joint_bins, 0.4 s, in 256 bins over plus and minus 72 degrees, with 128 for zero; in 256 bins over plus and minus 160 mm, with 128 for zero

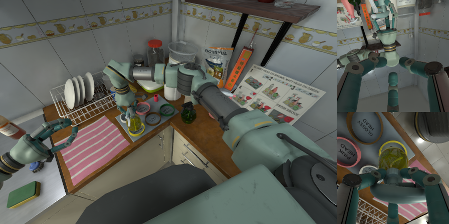R joints 83 8 -88 69 -131 107 81, 572 -13 169, 0 -1 -100, -58 82 -1, 28, tips 0 -22 147, 20 11 147, -18 11 146. L joints 12 62 -23 116 -45 31 25, 475 198 298, 50 -87 0, 80 46 -38, 26, tips 0 21 146, 18 -11 147, -18 -10 146. Torso joints 500. Base. Head -22 49. Camera 99 -26 672, 61 -25 -75, -38 -92 0

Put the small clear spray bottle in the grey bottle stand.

125 127 127 126 127 125 129 23 128 128 128 128 128 128 128 128 128 128 128 128 128 128 128 128 47 128 128 128 128 128 128 128 128 128 128 128 128 128 128 128
